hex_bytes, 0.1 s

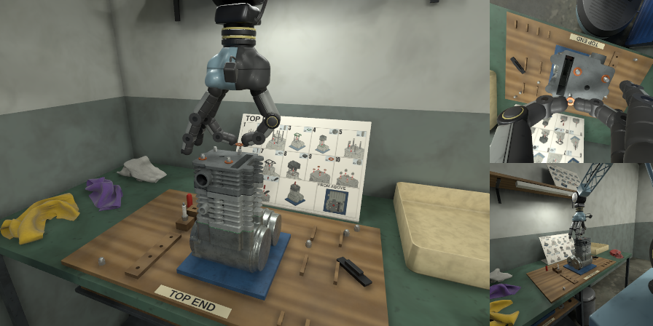R -14 152 521, -2 100 1, -99 -2 16, 8, tips 0 -18 158, 30 95 176, 0 14 160, -30 94 176. Base. Camera 442, 0 35 94, 100 1 0

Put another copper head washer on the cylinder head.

8117FF81D800800800FFF800800800800800800800800800800800800800800800
